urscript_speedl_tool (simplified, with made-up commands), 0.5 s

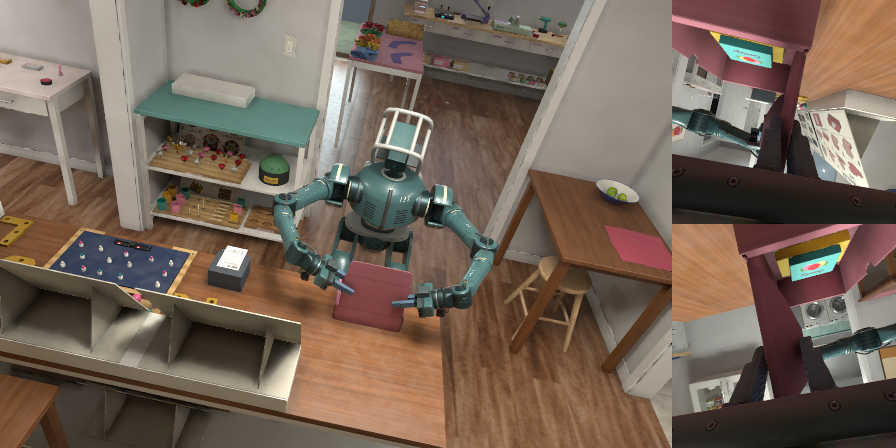R 216 1076 1121, 90 41 -14, 16 -1 99, 35. L 369 1096 1092, -89 42 15, -17 0 -99, 8. Base. Camera 1233, 9 59 80, 99 -16 0

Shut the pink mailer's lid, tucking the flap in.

right: speedl(in_tool([0.014, 0.033, -0.163, 0.13, 0.32, -0.09]), a=5)
right: rq_move(178)
left: speedl(in_tool([0.000, 0.000, 0.000, 0.00, 0.00, 0.00]), a=5)
left: rq_move(240)
set_base([0.000, 0.000, 0.000])
